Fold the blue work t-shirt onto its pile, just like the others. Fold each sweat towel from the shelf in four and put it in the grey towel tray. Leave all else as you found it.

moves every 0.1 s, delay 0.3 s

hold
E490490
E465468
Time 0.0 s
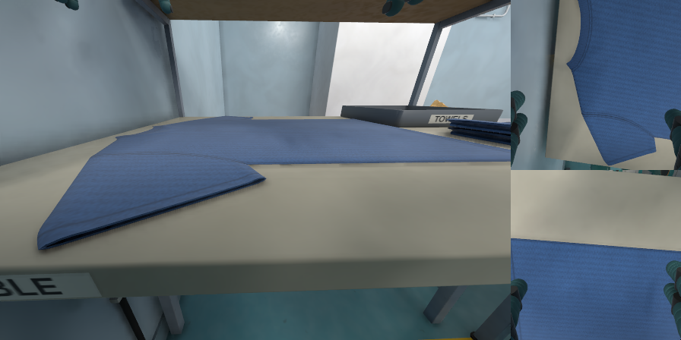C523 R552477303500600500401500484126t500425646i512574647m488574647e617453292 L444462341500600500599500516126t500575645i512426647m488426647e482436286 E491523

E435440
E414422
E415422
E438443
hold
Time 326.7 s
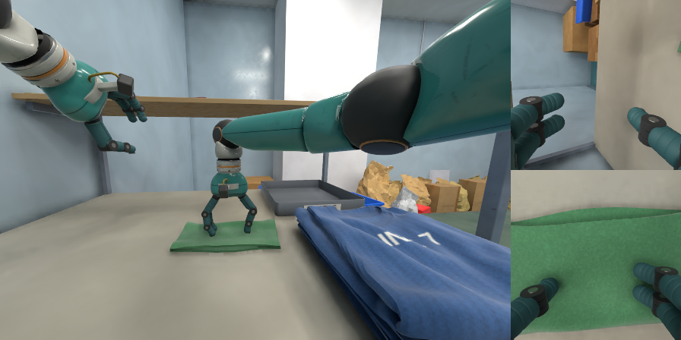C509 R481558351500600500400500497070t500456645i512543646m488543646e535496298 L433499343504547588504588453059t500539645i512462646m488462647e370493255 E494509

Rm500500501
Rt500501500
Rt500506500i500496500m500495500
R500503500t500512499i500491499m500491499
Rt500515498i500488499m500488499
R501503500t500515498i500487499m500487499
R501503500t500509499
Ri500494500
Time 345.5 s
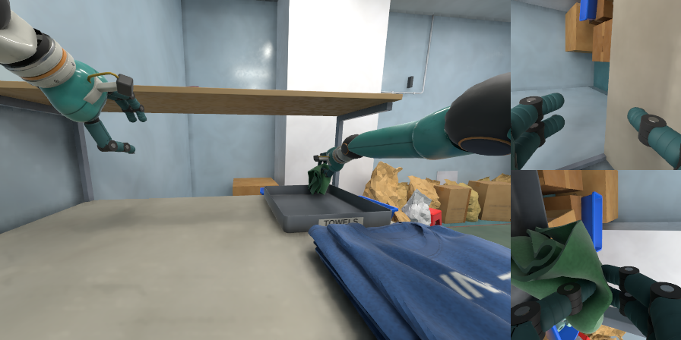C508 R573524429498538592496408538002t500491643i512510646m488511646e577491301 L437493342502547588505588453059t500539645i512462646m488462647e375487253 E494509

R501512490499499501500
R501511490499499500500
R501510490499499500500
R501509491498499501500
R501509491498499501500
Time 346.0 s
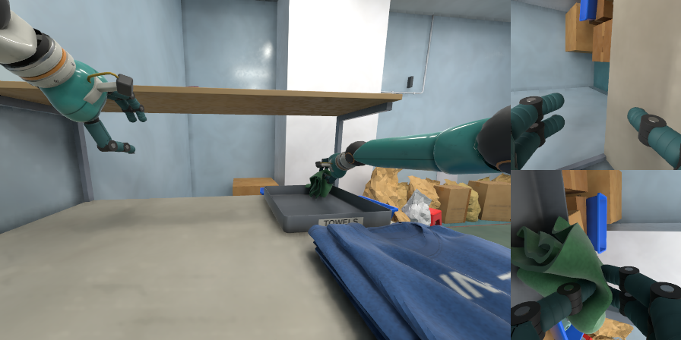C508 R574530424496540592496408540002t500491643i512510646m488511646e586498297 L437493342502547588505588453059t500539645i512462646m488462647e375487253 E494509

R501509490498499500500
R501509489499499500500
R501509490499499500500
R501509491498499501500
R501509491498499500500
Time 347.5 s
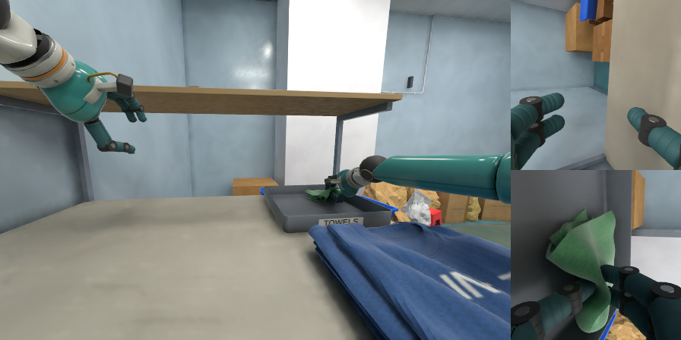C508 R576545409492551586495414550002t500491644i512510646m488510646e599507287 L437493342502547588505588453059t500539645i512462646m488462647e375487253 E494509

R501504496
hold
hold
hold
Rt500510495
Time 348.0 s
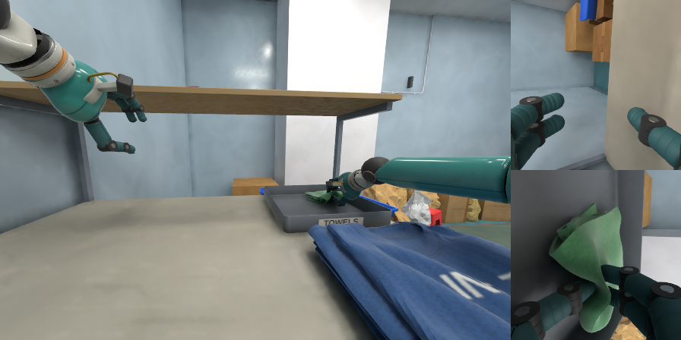C508 R576547407492553584495415553002t500491644i512510646m488510646e601507286 L437493342502547588505588453059t500539645i512462646m488462647e375487253 E494509

Rt500504498i500496498m500496498
Rt500492501i500507500m500507500
Rt500483502i500515501m500515501
Rt500483502i500515501m500515501
Rt500488501i500511500
Rt500496500i500504500m500504500
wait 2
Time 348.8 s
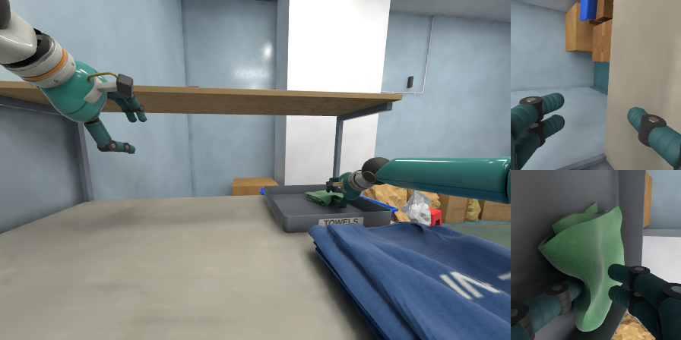C508 R576547407492553584495415553032t500475646i512524647m488524647e601507286 L437493342502547588505588453059t500539645i512462646m488462647e375487253 E494509

hold
R500499501
R499498502
R499497502
R500497502
R500496502
R500496502
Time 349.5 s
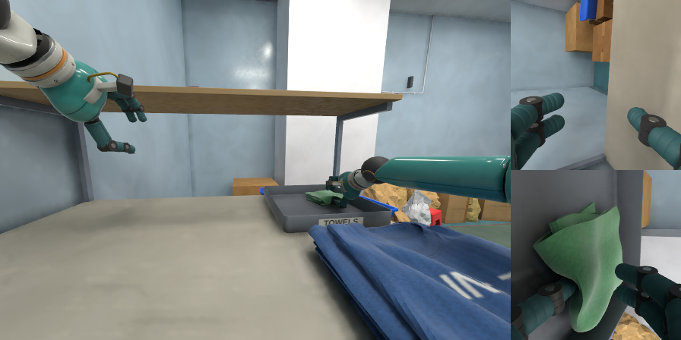C508 R575546408492553584495415553036t500473645i512526647m488526647e600507286 L437493342502547588505588453059t500539645i512462646m488462647e375487253 E494509

R500496502
R500497502
R500498501
R500499498
R501500494
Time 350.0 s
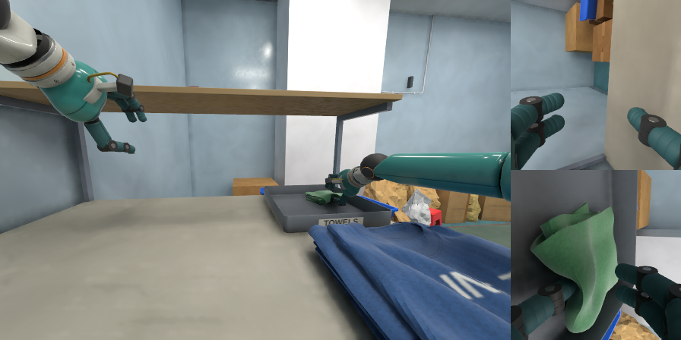C508 R575544409492553584495415553036t500473645i512526647m488526647e600506287 L437493342502547588505588453059t500539645i512462646m488462647e375487253 E494509

R501500491
R501500488e513500492
R501499486
R502498484
R501496484
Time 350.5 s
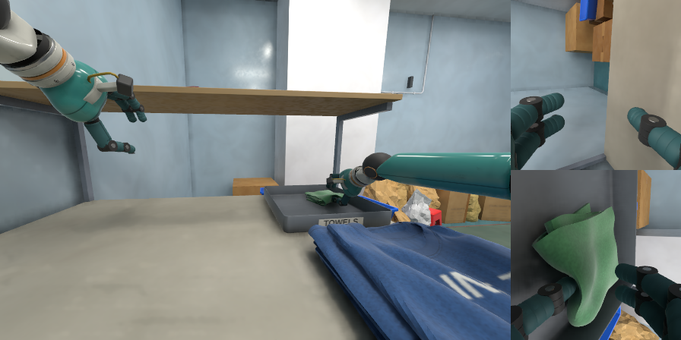C508 R576544405492553584495415553036t500473645i512526647m488526647e604506285 L437493342502547588505588453059t500539645i512462646m488462647e375487253 E494509

R501492485
R501488487
R501484488
R499479491
R497476493
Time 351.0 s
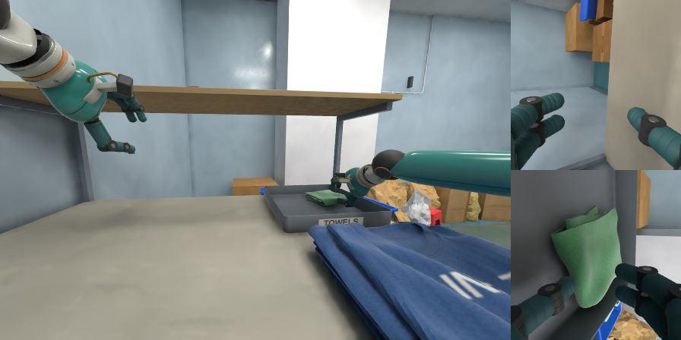C508 R577540396492553585495415553036t500473645i512526647m488526647e611506279 L437493342502547588505588453059t500539645i512462646m488462647e375487253 E494509

R496475496
R495476497
R495479498
R495482500
R497490500
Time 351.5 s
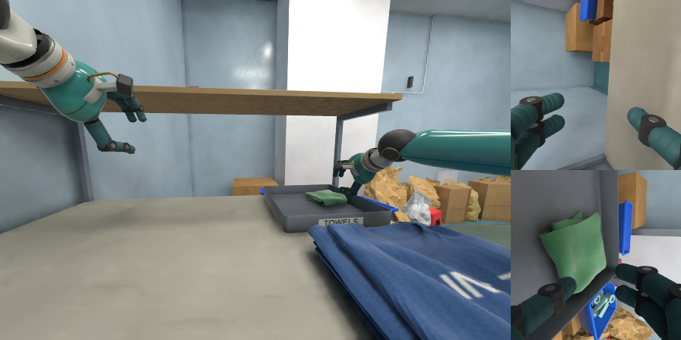C508 R575527393492553584495415553036t500473645i512526647m488526647e615502278 L437493342502547588505588453059t500539645i512462646m488462647e375487253 E494509

R499497500
hold
hold
Le502507501
Le507521503
Le512531504
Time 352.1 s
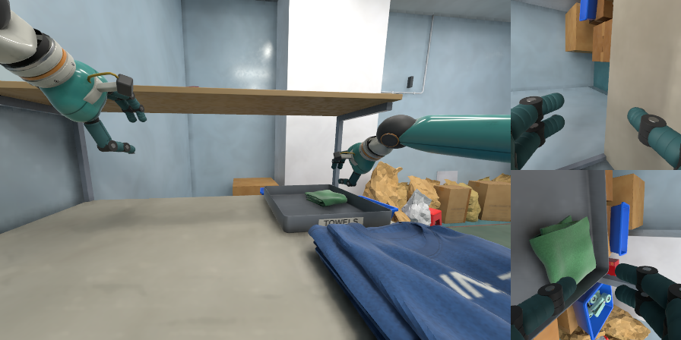C508 R574524393492553584495415553036t500473645i512526647m488526647e615500279 L437493342502547588505588453059t500539645i512462646m488462647e375487253 E494509

Le515534505
L500500500e518534506
Le521534506
Le523533506
Le523529506
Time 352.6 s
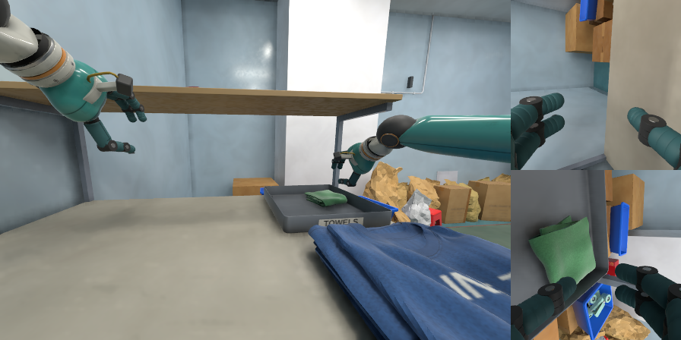C508 R574524393492553584495415553036t500473645i512526647m488526647e615500279 L437493342502547588505588453059t500539645i512462646m488462647e382502255 E494509

hold
hold
Le502502501
hold
hold
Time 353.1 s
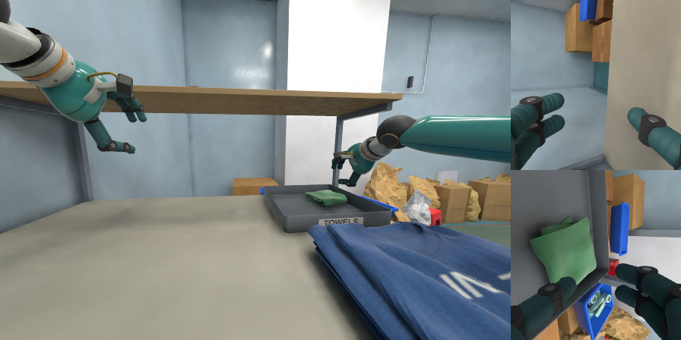C508 R574524393492553584495415553036t500473645i512526647m488526647e615500279 L437493342502547588505588453059t500539645i512462646m488462647e390513257 E494509

B498501500
B491505502
B478512504
B464519506
B455524507
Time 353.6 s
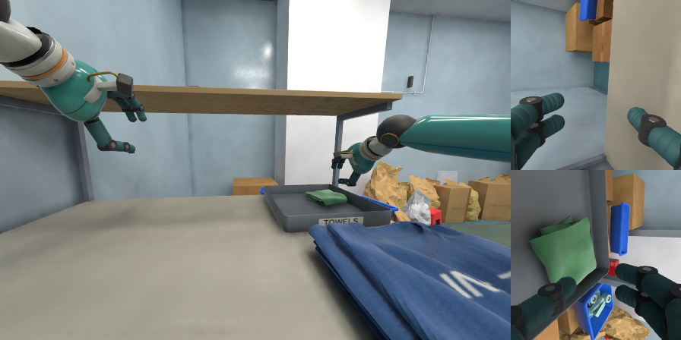C508 R572524392491553584495415553036t500473645i512526647m488526647e615500277 L436493340502547588505588453059t500539645i512462646m488462647e390514256 E494509

B453526508
B458523507
B467518506
B481510504
hold
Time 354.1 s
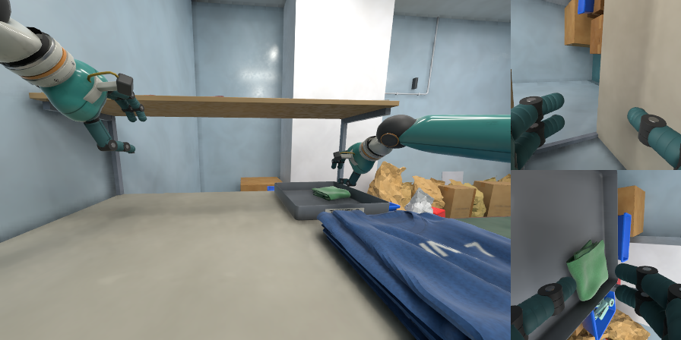C508 R568520393491553584494415552036t500473645i512526647m488526647e610497279 L432490340501547588506588453059t500539645i512462646m488462647e386511255 E494509

hold
hold
hold
hold
hold
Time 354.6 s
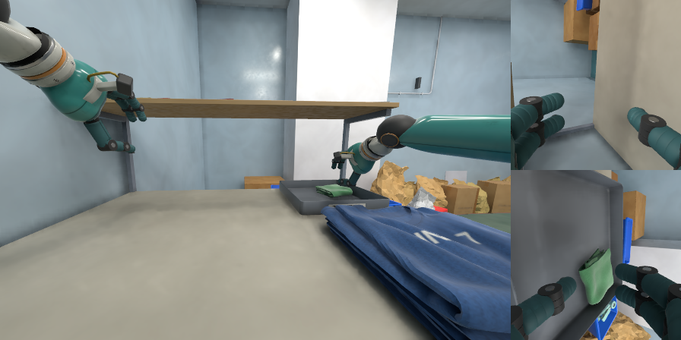C509 R571526395491553584495415553036t500473645i512526647m488526647e613502280 L434495343502547588505588453059t500539645i512462646m488462647e388516257 E494509

hold
R493500496t500497500i500503500m500503500 L500499502t500503500i500497500m500496500
R485499491501500500500t500489500i500511500m500512500 L499496502501500500500t500510500i500490500m500490500
R478498488502500500500t500481500i500519500m500520500 L498494503502501500500i500490500m500490500
R474498485502500500500t500482500i500519500m500519500 L497493504503501500500
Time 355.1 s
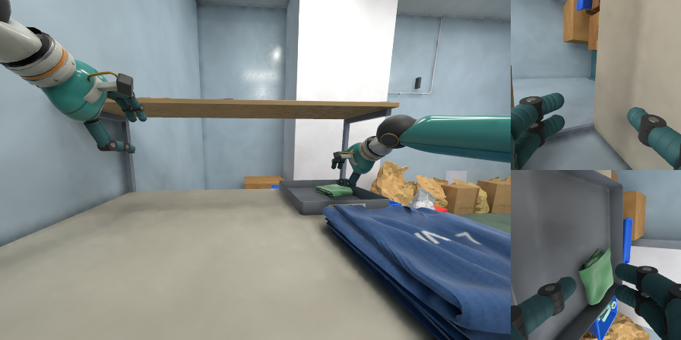C509 R568525393491553584495415553039t500471645i512527647m488527647e613502280 L434494343501547588505588453063t500540645i512461646m488461647e388516257 E494509

R469495483502500501500 L497493506503501500500
R464493481502500501500 L497492506503501501500
R461492480503500500500t500498500 L497490507503501501500
R460490480503500500500 L497490508503501500500
R460488481503500501500e483506510 L497490508503502500500
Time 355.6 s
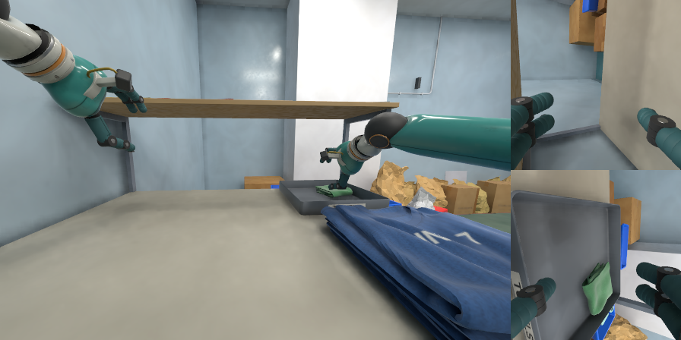C509 R552523384491549587496413549079t500452646i512548647m488548647e610507280 L433490346503542591504591458079t500549645i512452646m488452647e387515257 E494509

R460487483503500501500 L497490507504502500500
R461487485 L497490507504501500500
R461486486502500501500 L498491508503501501500
R462484488504500501500 L498490508503501501500
R462484489504499501500 L498490508504501500500
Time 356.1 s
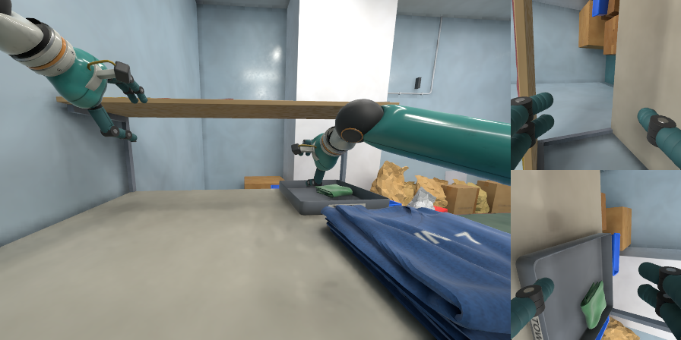C509 R530515375490545589497410544080t500451646i512548647m488548647e600511285 L431484350505536593503593463079t500549645i512452646m488452647e387513258 E494509

R461481490504498501500e473498514 L498490508504501500500
R461478491505498501500e473494514 L499491508504500500500
R462475491505498501500 L499491509504500500500
R463474492505498501500 L499491509504501500500
R464471493505497501500 L499491508503501500500
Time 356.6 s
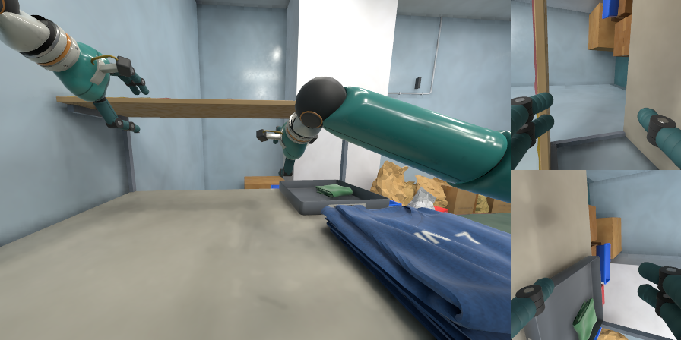C509 R510505369487537592498407537080t500451646i512548647m488548647e585512292 L430479355506530595502595470079t500549645i512452646m488452647e387512260 E494509

R465469494505497501500 L499490508503500500500
R468468495505498501500e474485512 L499490509504500500500
R471468497505498501500e476483511 L499492509504500500500
R475467499505498501500e478483509 L499492508504501500500
R477467502505498501500e479482508 L499491508504501500500
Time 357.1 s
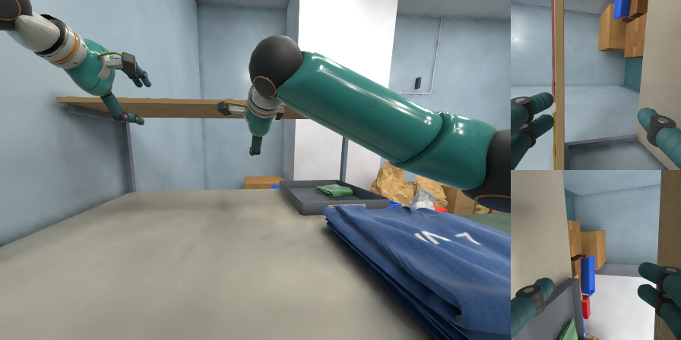C509 R491488365483527595498404528080t500451646i512548647m488548647e569506299 L430474360506524597502597476079t500549645i512452646m488452647e388511262 E494509

R482470505505499501500e483483507 L499493507503500500500
R485473506504499501500 L500494506502500500500
R490478506503499500500 L500495505502500500500
R493483505503499500500 L500496504
R496490502 L500498502501500501500
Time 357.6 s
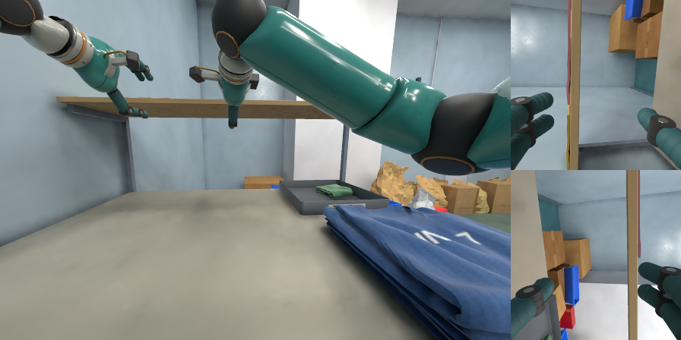C509 R481472367480519596499402520080t500451646i512548647m488548647e559497303 L429470364507519598501598481079t500549645i512452646m488452647e390510264 E494509

hold
hold
hold
R499500506 L499500506
R497500512 L498501512500500499500
R494500517 L497501518
